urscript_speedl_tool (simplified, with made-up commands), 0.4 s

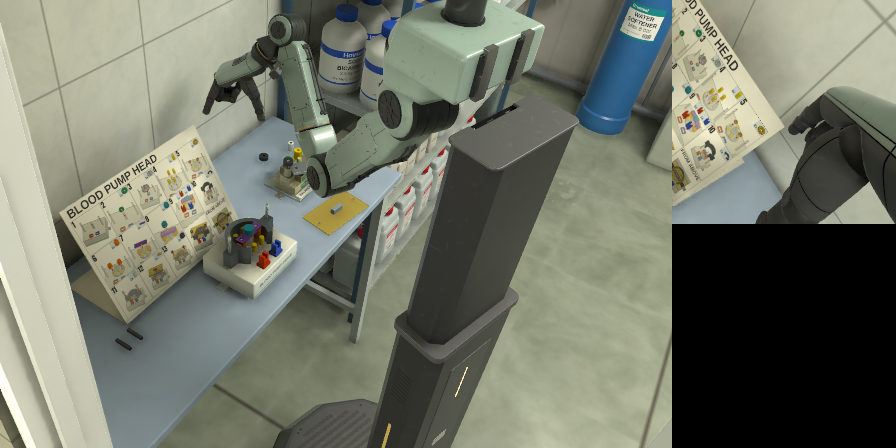R -165 935 1395, 1 100 1, -100 0 7, 83, tips 19 -13 147, 20 126 148, 8 52 89, -13 48 80. Base. Camera 1257, 7 68 73, 100 -10 0

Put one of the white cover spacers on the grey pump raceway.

speedl(in_tool([0.000, 0.000, 0.000, 0.00, 0.00, 0.00]), a=5)
rq_move(71)
set_thumb([0.000, 0.000, 0.000])
set_index([0.000, 0.000, 0.000])
set_middle([0.000, 0.000, 0.000])
set_ring([0.000, 0.000, 0.000])
set_base([0.032, 0.000, 0.001])
